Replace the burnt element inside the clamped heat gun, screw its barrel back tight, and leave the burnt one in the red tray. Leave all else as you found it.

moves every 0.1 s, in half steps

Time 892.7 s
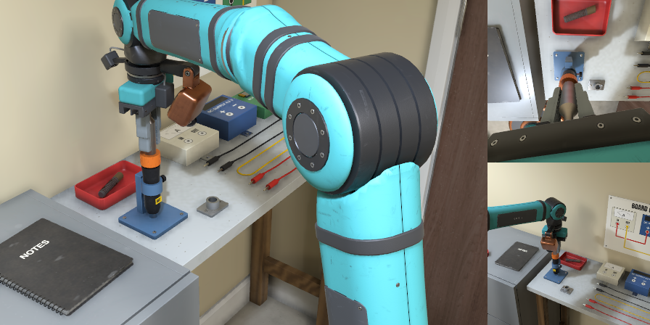C530 R461645510500600500547500588023

R501498497500596500500
R501498497
hold
hold
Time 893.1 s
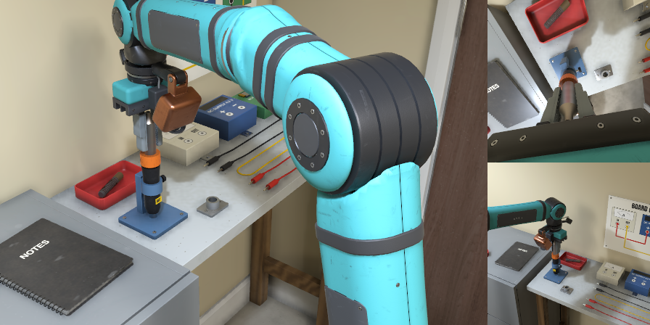C530 R461645510500600500572500569023

hold
hold
R500498497500454500511
R500498497500408500500
R500498497500372500500
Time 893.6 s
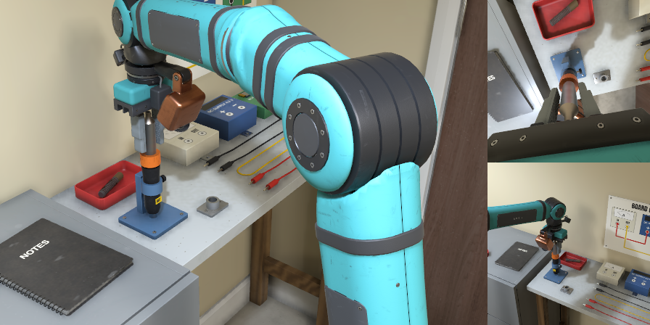C530 R461645510500600500556500583034

R501498497500362500500
R501496497500360500500
R502496498500360500500
R502496498502360500500
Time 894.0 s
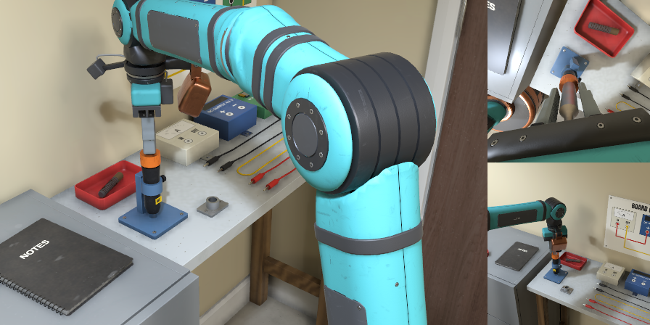C530 R461645510500600499477501597034

R500496498502358500500
R501496498502358501500
R501496498500358500500
R502496499500360500500
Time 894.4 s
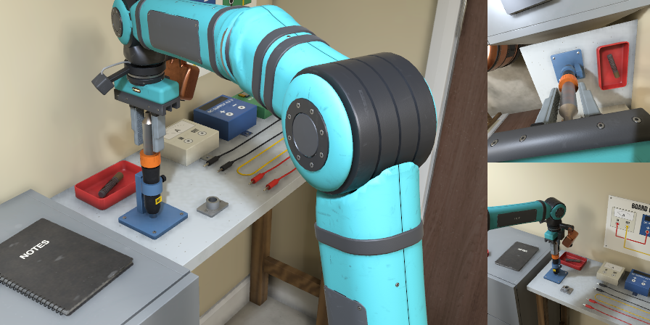C530 R461645510500600500413500548034

R501496497500360500500
R501496497500360500500
R502498496500358500500
R500498498500358502500
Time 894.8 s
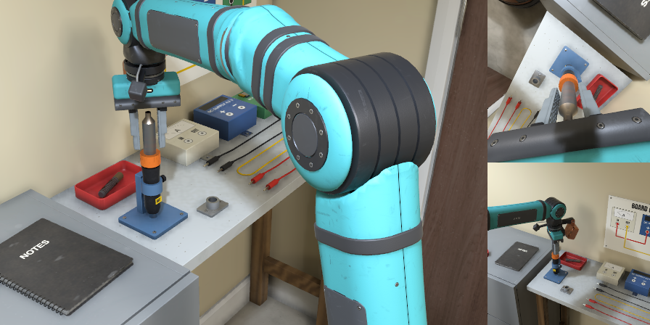C530 R461645510501600500405500468034

R501498498499358502500
R501496498499360502500
R503496497500360500500
R500496497500360500500
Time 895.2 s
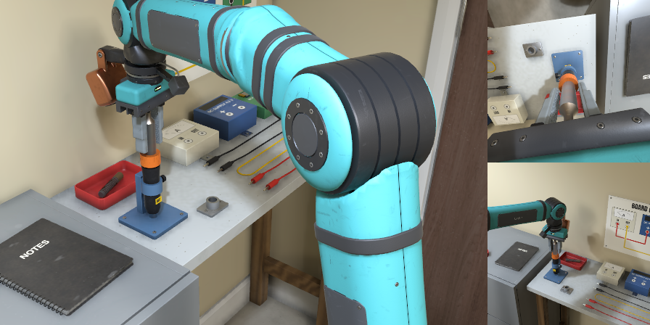C530 R461645510500600500460500408034

R501496497500358500500
R502496498500358500500
R502496498500366500500
R500496498500406500500
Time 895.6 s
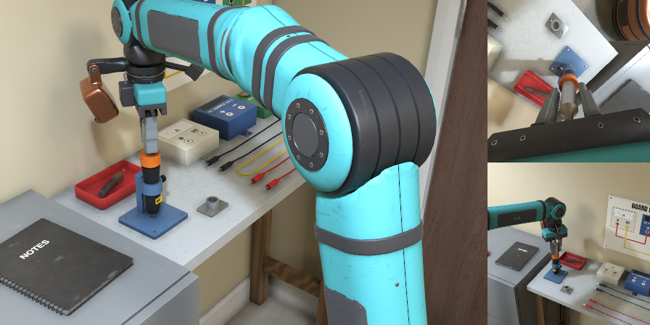C530 R461645510500600500540500408034

R501498498500450500500
hold
hold
hold
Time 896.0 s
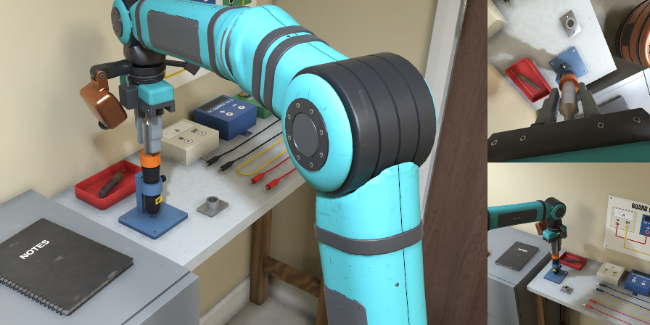C530 R461645510500600500559500420034

hold
R500496497500546500467
R500496497500592500500
R501496498500628500500
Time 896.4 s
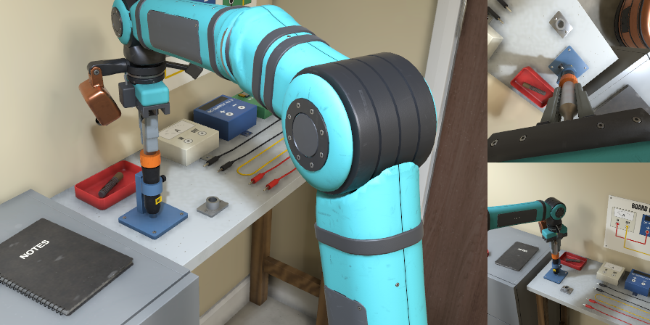C530 R461645510500600500532500405022

R501496498500640500500
R500496498500642500500
R500496498500642500500
R502496498500640500500
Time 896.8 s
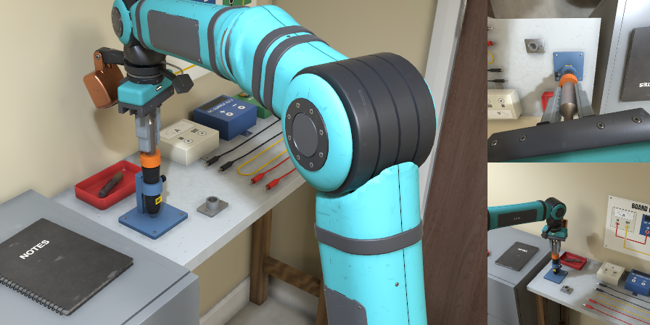C530 R461645510500600500451500413022

R501496497500640500500
R500496497500640500500
R500496497500642500500
R499496497500642500500
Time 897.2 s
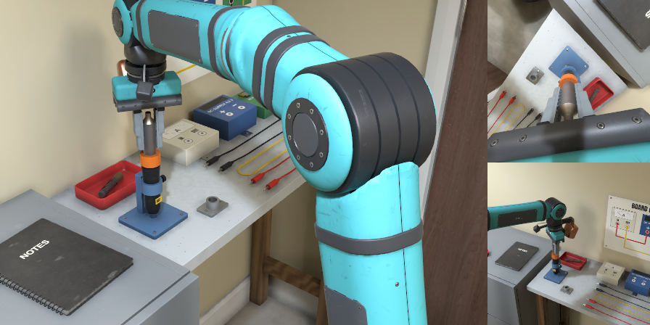C530 R461645510500600500403500477022

R501496496500642500500
R500496496500642500500
R500496498500642500500
R501496498500640500500
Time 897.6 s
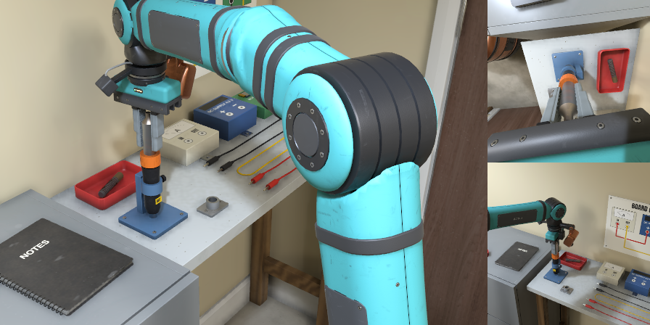C530 R461645510500600500418500557022

R501496497500640500500
R500496497500640500500
R500496497500642500500
R499496497500642500500
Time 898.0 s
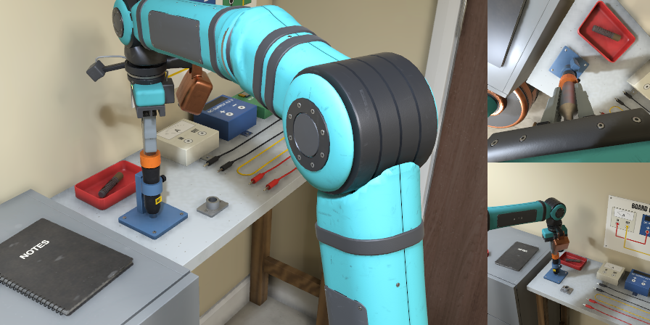C530 R461645510500600500487500599022

R500496498500642500500
R500496498500642500500
R500496498500634500500
R501496497500594500500
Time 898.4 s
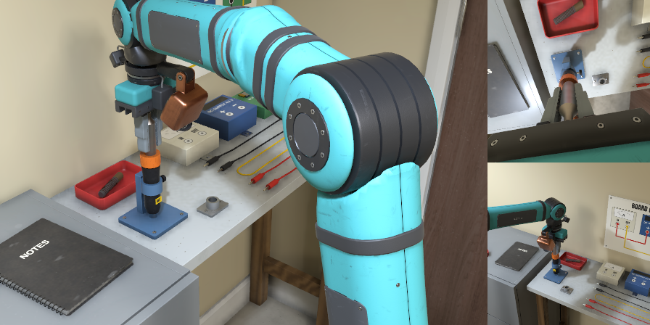C530 R461645510500600500563500578022

R501496497500550500500
hold
hold
hold
hold
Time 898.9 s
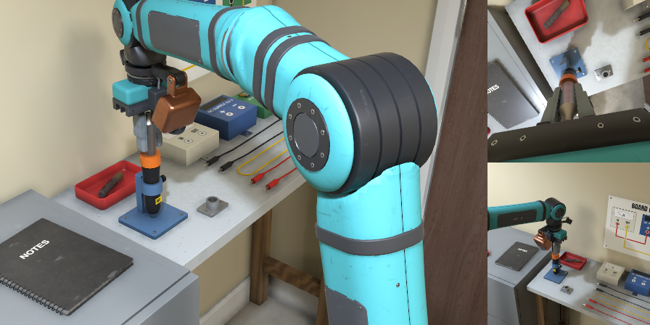C530 R461645510500600500572500569022

R500496497500454500511
R500496497500408500500
R500496497500372500500
R502498499500362500500
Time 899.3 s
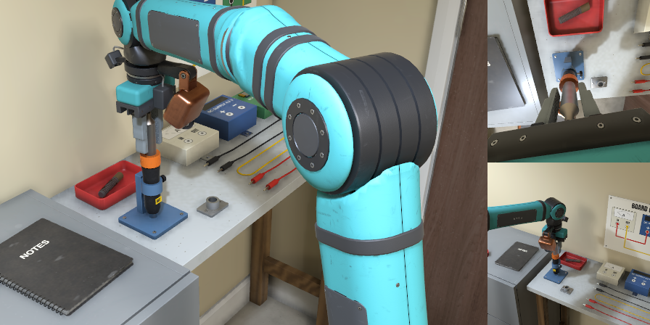C530 R461645510500600500539500592033

R501498497500360500500
R502498498500358500500
R500496498500358500500
R500496498502358500500
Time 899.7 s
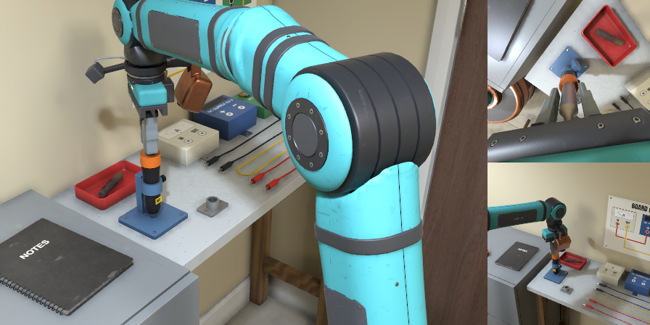C530 R461645510500600499458501591033

R501496498502360501500
R502496497502360501500
R502496496500360500500
R501498497500358500500
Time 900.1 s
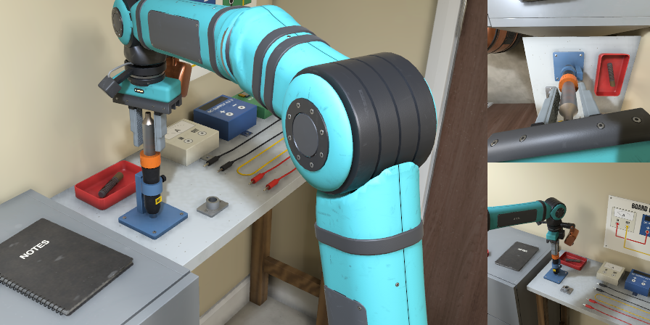C530 R461645510500600500405500530033

R501498497500358500500
R502498498500358500500
R502496498500360502500
R501496498499360502500
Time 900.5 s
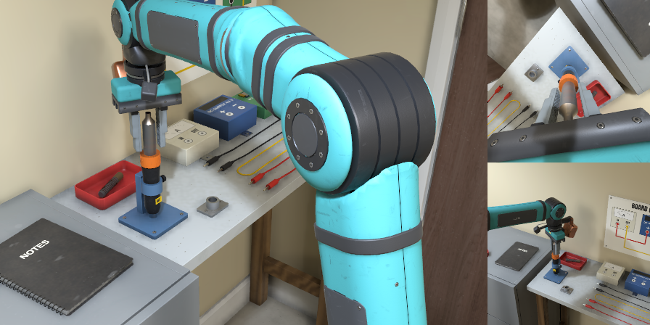C530 R461645510500600500414500449033

R501496498502360501500
R500496497501358501500
R500496497500358500500
R501496497500358500500
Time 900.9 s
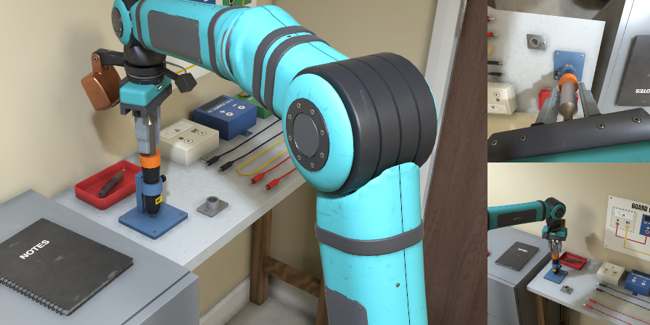C530 R461645510500600500480500402033

R502498498500360500500
R502498498500368500500
R500498498500406500500
R501498498500450500500
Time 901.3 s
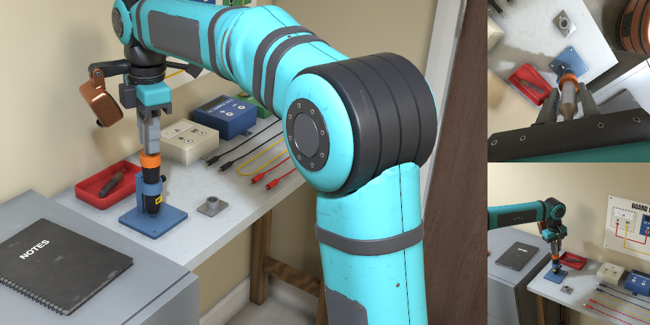C530 R461645510500600500553500415033

hold
R502496497500496500500
hold
hold
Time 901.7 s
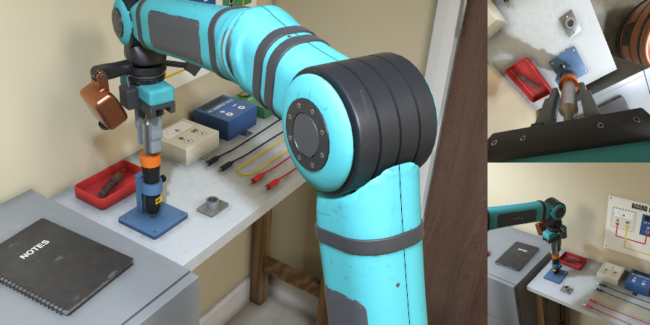C530 R461645510500600500559500419033

R500496497500546500467
R500496497500592500500
R501498498500628500500
R501498498500638500500
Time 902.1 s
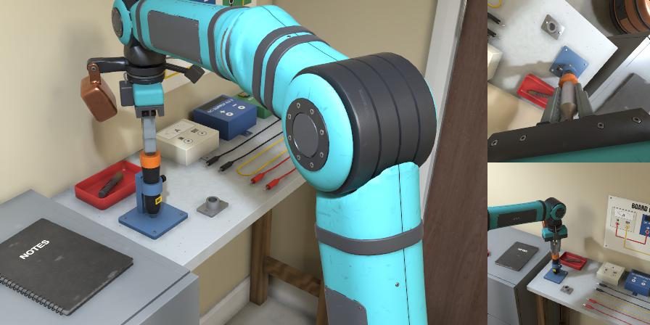C530 R461645510500600500512500401023

R500498498500642500500
R502498498500642500500
R502498498500642500500
R501498497500640500500
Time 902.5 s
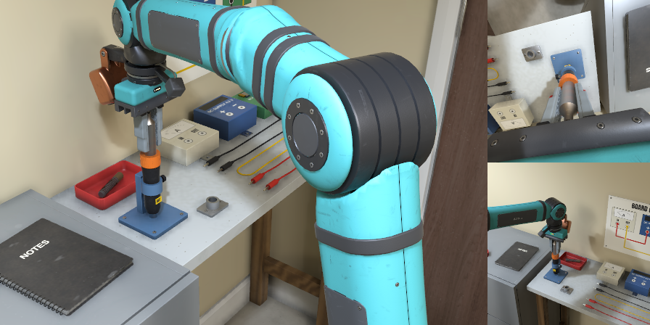C530 R461645510500600500434500425023

R500498497500640500500
R500498497500640500500
R500498496500642500500
R501498496500642500500
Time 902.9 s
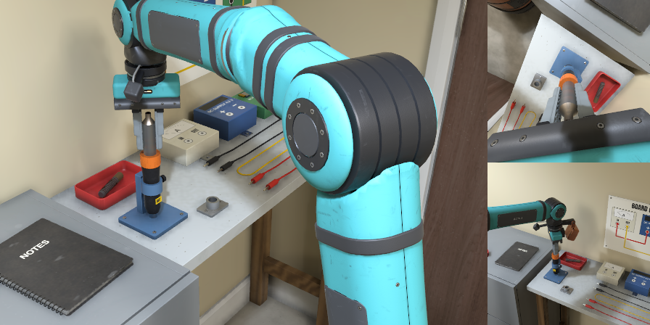C530 R461645510500600500400500498023

R501498496500642500500
R500498496500642500500
R501498498500642500500
R501498497500640500500
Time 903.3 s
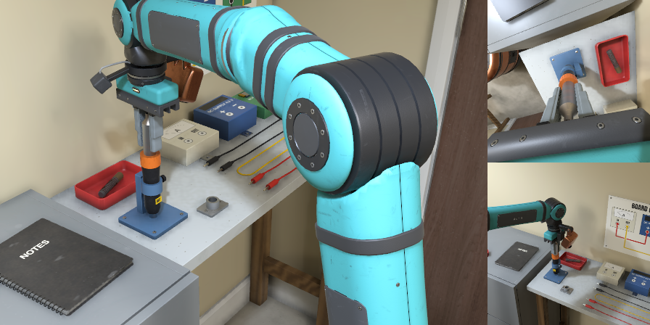C530 R461645510500600500432500573023

R500498497500640500500
R500498497500640500500
R499498497500642500500
R500498498500642500500
